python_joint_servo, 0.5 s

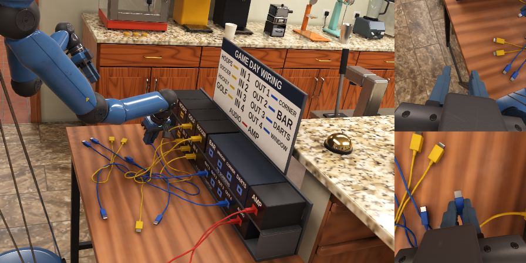R joints -26 32 58 23 -85 -81, 540 107 867, -11 38 -92, 96 28 1, 14. L joints 57 2 118 40 -112 -65, 383 440 992, 52 -29 -81, -46 -89 3, 34. Torso joints 738. Base. Camera 81 -1300 1662, 38 81 -44, 92 -36 14
right.servo_j([-0.459, 0.553, 1.009, 0.396, -1.492, -1.419])
right.gripper.move(0.014)
left.servo_j([0.993, 0.042, 2.067, 0.691, -1.958, -1.139])
left.gripper.move(0.034)
torso.move(0.738)
base.move(0.000, 0.000, 0.000)

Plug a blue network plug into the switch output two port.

right.servo_j([-0.392, 0.509, 1.421, 0.396, -1.789, -1.163])
right.gripper.move(0.000)
left.servo_j([0.992, 0.041, 2.069, 0.690, -1.958, -1.138])
